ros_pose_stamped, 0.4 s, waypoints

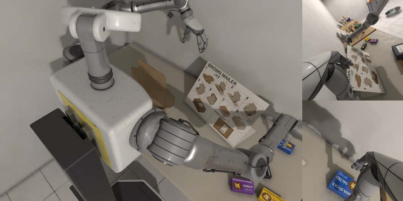R 767 -491 913, 0 -1 -100, 100 3 0, 90, tips 10 -2 134, 24 103 137, 7 106 135, -11 107 131. L 687 121 1252, 0 0 -100, -5 100 0, 104, tips 9 10 133, 25 -112 135, 6 -113 136, -12 -113 132. Base. Camera -163 -420 1890, 48 48 -73, 70 -71 -1
right_pose: {position: {x: 0.7671, y: -0.4911, z: 0.9129}, orientation: {x: 0.695, y: 0.719, z: -0.003, w: 0.001}}
right_gripper: {position: 0.0903}
right_thumb: {thumb_x: 0.0100, thumb_y: -0.0019, thumb_z: 0.1340}
right_index: {index_x: 0.0244, index_y: 0.1029, index_z: 0.1375}
right_middle: {middle_x: 0.0067, middle_y: 0.1062, middle_z: 0.1352}
right_ring: {ring_x: -0.0112, ring_y: 0.1069, ring_z: 0.1314}
left_pose: {position: {x: 0.6874, y: 0.1215, z: 1.2522}, orientation: {x: 0.025, y: -1.000, z: 0.002, w: 0.001}}
left_gripper: {position: 0.1037}
left_thumb: {thumb_x: 0.0088, thumb_y: 0.0100, thumb_z: 0.1330}
left_index: {index_x: 0.0249, index_y: -0.1122, index_z: 0.1349}
left_middle: {middle_x: 0.0060, middle_y: -0.1131, middle_z: 0.1355}
left_ring: {ring_x: -0.0115, ring_y: -0.1131, ring_z: 0.1315}
base: {forward: 0.0000, left: 0.0000, turn_left: 0.000}

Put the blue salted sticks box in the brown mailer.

right_pose: {position: {x: 0.7676, y: -0.4893, z: 0.8785}, orientation: {x: 0.696, y: 0.718, z: -0.003, w: 0.002}}
right_gripper: {position: 0.0842}
right_thumb: {thumb_x: 0.0115, thumb_y: 0.0055, thumb_z: 0.1340}
right_index: {index_x: 0.0254, index_y: 0.1119, index_z: 0.1355}
right_middle: {middle_x: 0.0066, middle_y: 0.0964, middle_z: 0.1352}
right_ring: {ring_x: -0.0111, ring_y: 0.0971, ring_z: 0.1314}
left_pose: {position: {x: 0.6875, y: 0.1213, z: 1.2522}, orientation: {x: 0.025, y: -1.000, z: 0.002, w: 0.001}}
left_thumb: {thumb_x: 0.0084, thumb_y: 0.0090, thumb_z: 0.1330}
left_index: {index_x: 0.0248, index_y: -0.1118, index_z: 0.1357}
left_ring: {ring_x: -0.0115, ring_y: -0.1129, ring_z: 0.1315}
base: {forward: 0.0001, left: -0.0001, turn_left: 0.000}
